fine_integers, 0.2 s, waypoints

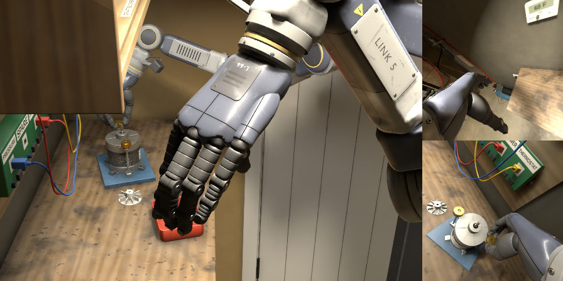R 431 -610 977, -2 1 -100, 100 0 -2, 16, tips 16 31 124, 24 61 125, 6 62 125, -9 40 61, -20 39 55. L 626 279 1353, 4 -9 -100, -93 -36 -1, 96, tips 15 12 123, 21 -106 124, 4 -106 125, -13 -107 122, -28 -104 102. Base. Camera 851 721 1678, -40 -78 -48, -89 46 0
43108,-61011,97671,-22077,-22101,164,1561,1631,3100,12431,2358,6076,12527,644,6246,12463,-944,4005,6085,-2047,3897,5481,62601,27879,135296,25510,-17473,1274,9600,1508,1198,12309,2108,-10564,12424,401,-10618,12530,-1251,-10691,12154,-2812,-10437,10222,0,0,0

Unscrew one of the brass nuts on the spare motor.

43228,-61092,97772,-16515,-26619,61,133,1521,4553,12032,2234,5244,12256,611,5539,12177,-950,4012,5864,-2051,3898,5309,62649,27788,135270,25523,-17524,1210,9600,1508,1199,12309,2108,-10564,12424,400,-10618,12530,-1252,-10691,12154,-2812,-10437,10222,51,-36,3
